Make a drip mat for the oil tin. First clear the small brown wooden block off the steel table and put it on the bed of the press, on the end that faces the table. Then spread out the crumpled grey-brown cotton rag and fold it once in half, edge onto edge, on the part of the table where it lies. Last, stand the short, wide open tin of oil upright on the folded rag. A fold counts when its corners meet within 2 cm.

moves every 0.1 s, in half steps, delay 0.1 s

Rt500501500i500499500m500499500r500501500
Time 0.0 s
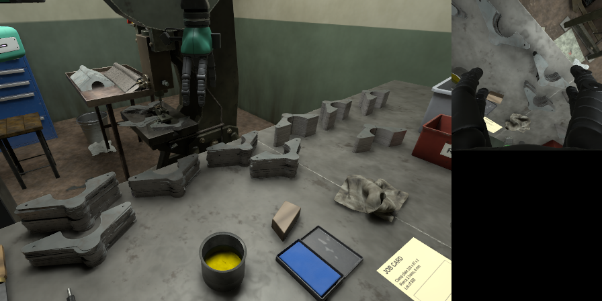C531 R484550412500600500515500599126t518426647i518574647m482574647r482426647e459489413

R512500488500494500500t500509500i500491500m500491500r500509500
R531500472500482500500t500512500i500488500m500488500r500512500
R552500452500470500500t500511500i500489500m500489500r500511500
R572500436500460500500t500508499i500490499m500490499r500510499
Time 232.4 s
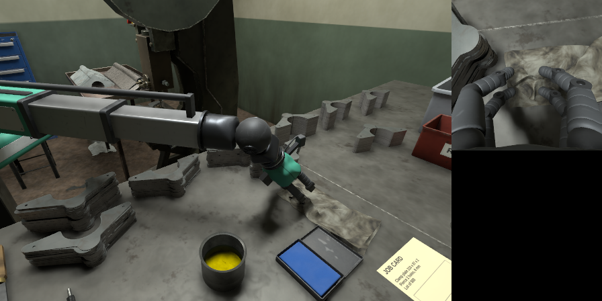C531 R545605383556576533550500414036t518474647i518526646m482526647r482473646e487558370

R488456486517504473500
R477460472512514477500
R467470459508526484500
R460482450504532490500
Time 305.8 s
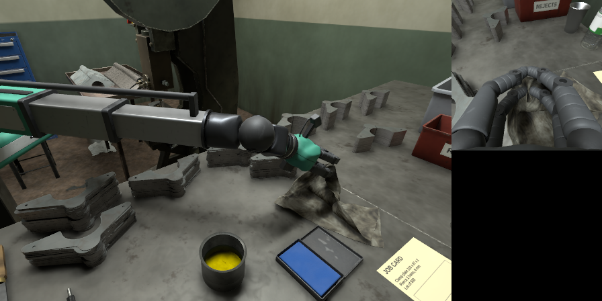C531 R566590387579552533538500408000t518497647i518506648m482510648r482494648e494558373

R510504506
hold
R500500500
hold
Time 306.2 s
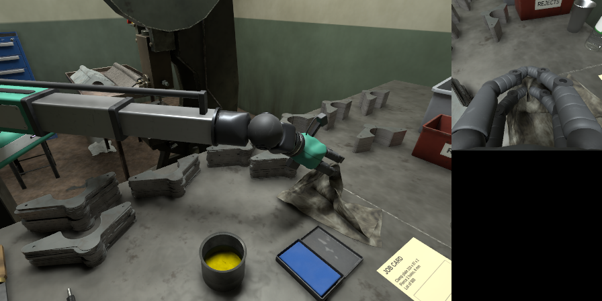C531 R568591389579553532538500408000t518497647i518506648m482510648r482494648e495558375

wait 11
R502500485
R502500466
R493498454
R482498449501500498500
R477498458
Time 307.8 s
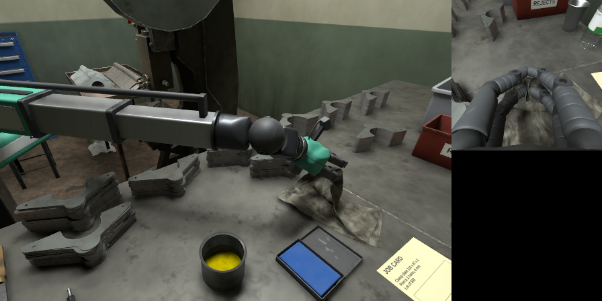C531 R567591381579552533538500408000t518497647i518506648m482510648r482494648e494558366

R478498475
R487498490
hold
hold
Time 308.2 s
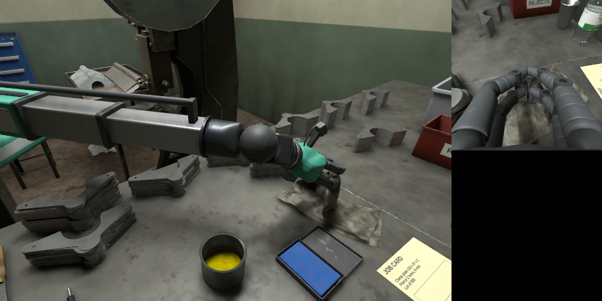C531 R563590376579552533538500408000t518497647i518506648m482510648r482494648e491558363

hold
R500500500
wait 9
R499500502
R489498510501504498500
R476496520502506497500
R462494531501508498500
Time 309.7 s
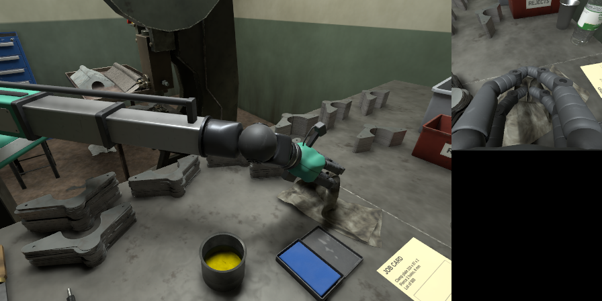C531 R562590377580551531537500407000t518497647i518506648m482510648r482494648e487559366

R454498533500510500500
R448508527500510504500
R448522513498512511500
R452534501494512517500r500539472
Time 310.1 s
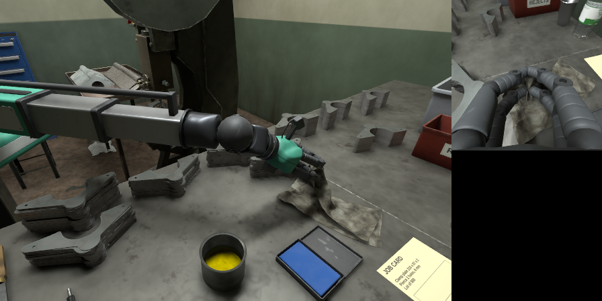C531 R551591383581553525530501404000t518497647i518506648m482511648r482494648e476559375

R456540495493510524500
R466546491492510528500
R475548492493508531500
R484538492495506527500
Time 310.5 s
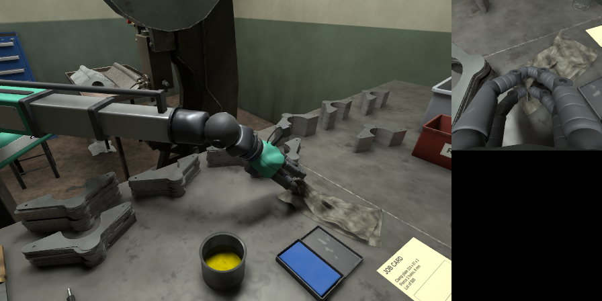C531 R542600382572568516522500402000t518497647i518506648m482511648r482494648e474559378

R490526494496504518500
R495514497
R498506499501500503500
hold
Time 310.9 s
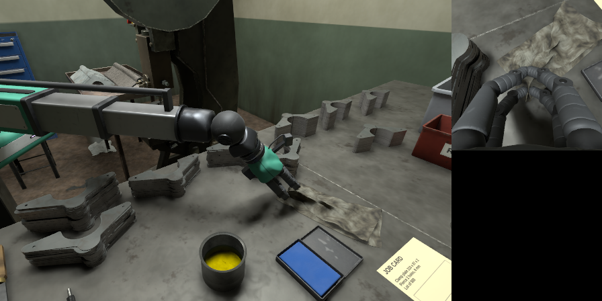C531 R540605380564576513519500402000t518497647i518506648m482511648r482494648e476559378

hold
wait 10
R498506499499500506500
R497512498496500510500
R497510498498500508500
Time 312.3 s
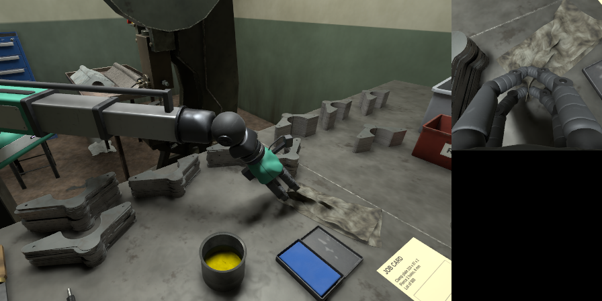C531 R540606380561578513520500402000t518497647i518506648m482511648r482494648e478558379

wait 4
Rt500526483i500462473m500462475r500538473
Rt500516490i500473483m500473484r500526483
Rt500498496i500496494m500493494r500504494
Rt500486499i500510498m500506498r500489498
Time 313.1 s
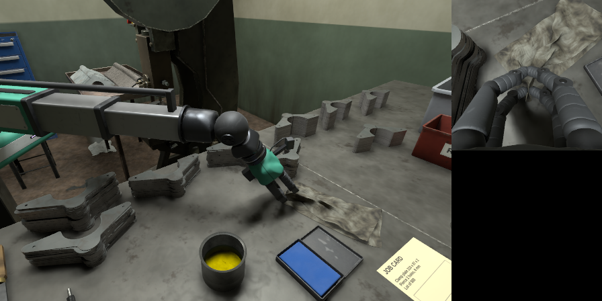C531 R539607380559580512520500402000t518496647i518506648m482510647r482494648e478558379

Rt500487500i500512500m500509500r500487499
Rm500510502r500487501
Rm500505501r500494501
Rm500501500
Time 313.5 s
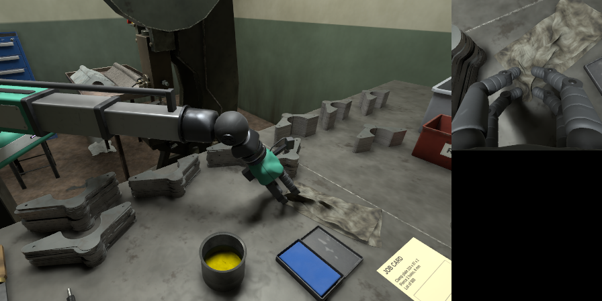C531 R539607380559580512520500402018t518483646i518517647m482518647r482482646e478558379

Ri500501500r500501500
Rr500501500
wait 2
R498486499502500489500t500495500i500505500m500504500r500495500
R497472498504500479500
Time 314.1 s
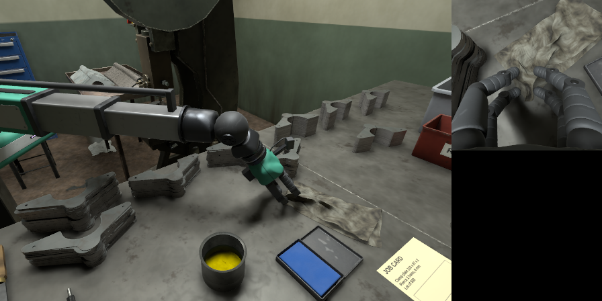C531 R539606380562577512520500402022t518481646i518519647m482519646r482481646e477558378

R497456493507498469500m500504500r500496500
R507446485507494465500
R533456461507486474500
R563474440505478484500
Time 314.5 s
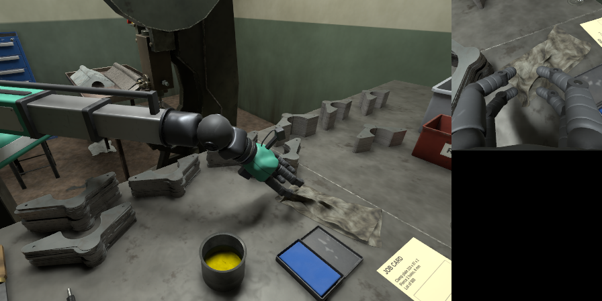C531 R542596376576561520525500403029t518477646i518523647m482523646r482477646e471558371

R577486428502474492500
R576490429501472494500
R576494429502472497500
R577498432501474498500
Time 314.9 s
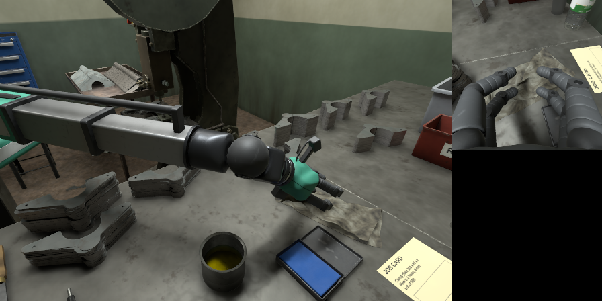C531 R559594361573557537545500411029t518477646i518523647m482523646r482477646e491558347

R581508437497476505500
R580520446494480510500
R564520460494486510500
R543516475493492507500
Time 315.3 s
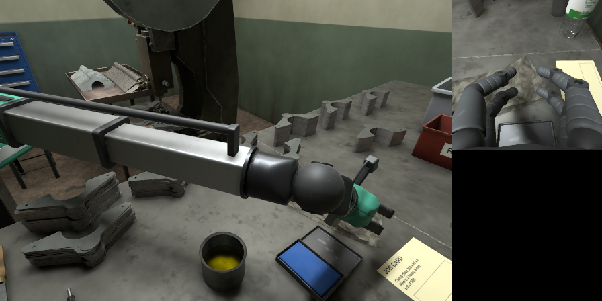C531 R575597349564562546558500418029t518477646i518523647m482523646r482477646e513558331

R521508489495496504500
hold
R500500500
hold
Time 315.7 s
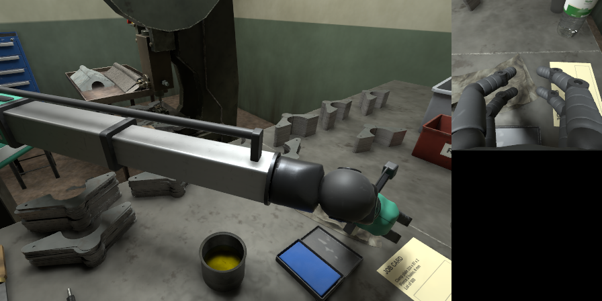C531 R578598347562564545559500420029t518477646i518523647m482523646r482477646e517558329

R500500500500502500500t500497500i500503500m500503500r500497500
R499500502500512500500
R498502503500526500500
R495502504500538500500t500499500
R495502504499548502500
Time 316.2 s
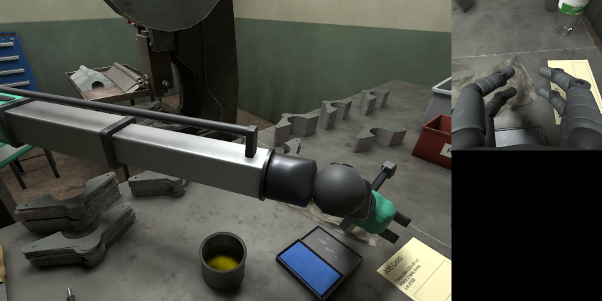C531 R578598348567565537548500412035t518475647i518525647m482526647r482474646e513558336

R497502505499552502500
R497502505499552502500
R495502504499552502500
R496502507500552500500
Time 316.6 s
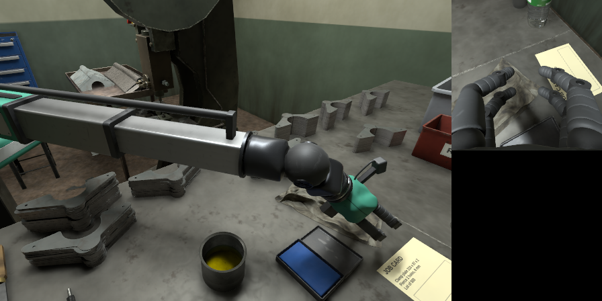C531 R577599347575566508511500401035t518474647i518526647m482526647r482474646e507558353

R497502505502554501500
R498502503501554503500
R498504503501552503500
R496504502501552503500
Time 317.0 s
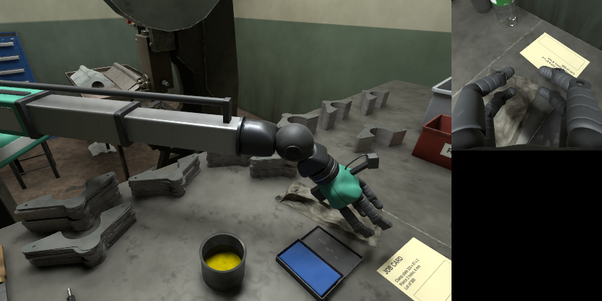C531 R577599348571567478471500404035t518474647i518526647m482526647r482474646e509558369

R499504502499552502500
R499504502500554500500
R497506501502554501500
R498506499502554504500
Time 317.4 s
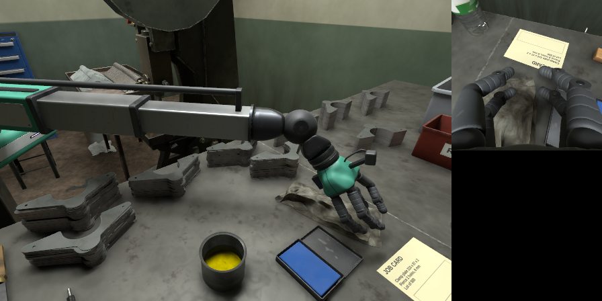C531 R576600348557568453436500423035t518474647i518526647m482526647r482474646e518559383

R501504498502552504500
R502506501503552502500
R500506500505552503500
R501508498505550503500
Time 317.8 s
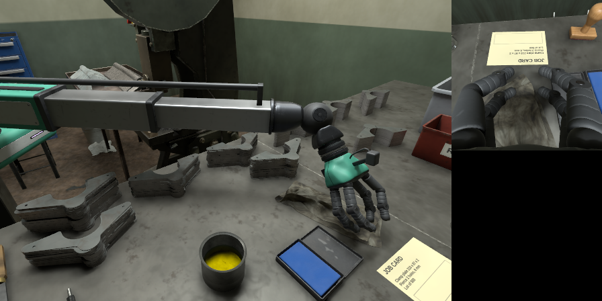C531 R575602347533570436411500455035t518474647i518526647m482526647r482474646e532558390

R501506498503540502500
R500506500502528501500
R500502500502514501500
hold
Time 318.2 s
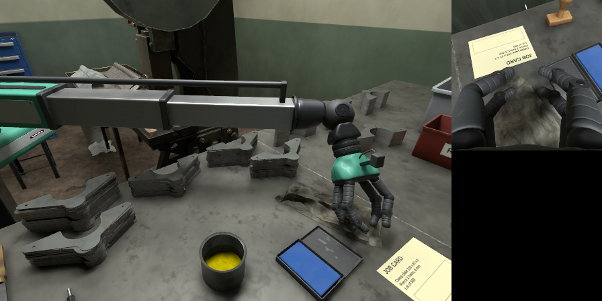C531 R574603347514572432402500480035t518474647i518526647m482526647r482474646e541558392

R498500499
hold
hold
R499506497504500500500
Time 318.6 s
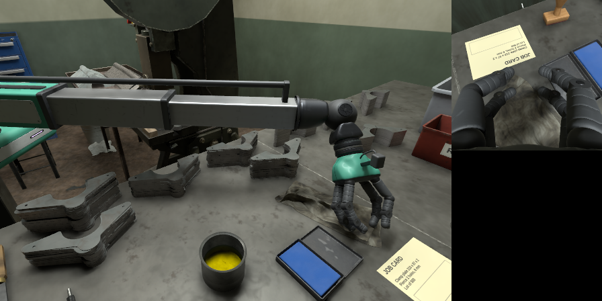C531 R574603347513572432402500480035t518474647i518526647m482526647r482474646e541558391

R496514495509500501500
R496520495513500501500
R498522496516500500500
R499518497514500499500
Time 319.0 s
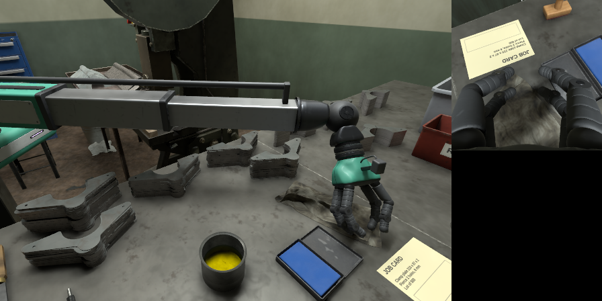C531 R574606346513577438402501481035t518474647i518526647m482526647r482474646e541559387

R499510497
R498504499503500499500
hold
hold
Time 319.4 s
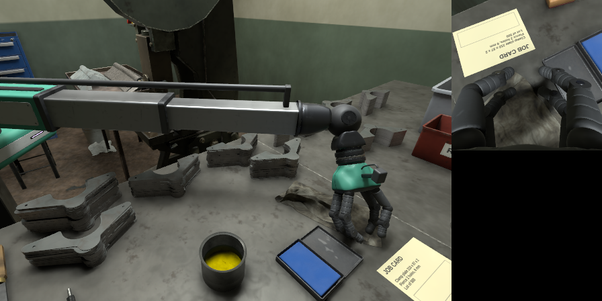C531 R573608346513580442402502481035t518474647i518526647m482526647r482474646e540559385

hold
R504498500t500504500i500495500m500496500r500504500
R506498501t500505500m500495500r500505500
R506500501t500505500i500494500m500495500
